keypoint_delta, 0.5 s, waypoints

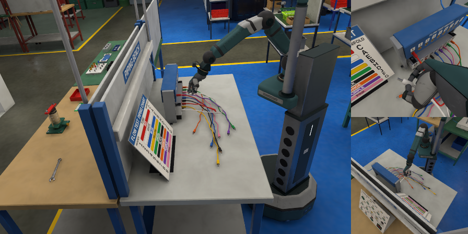R 32 745 1330, -22 72 -66, -45 52 72, 1, tips 17 35 106, 19 58 108, 6 45 63. Base. Camera 964, -5 55 83, 100 9 0

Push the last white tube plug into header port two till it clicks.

R513513602451494516468493511t502509495i502491495m500500499 B500500500
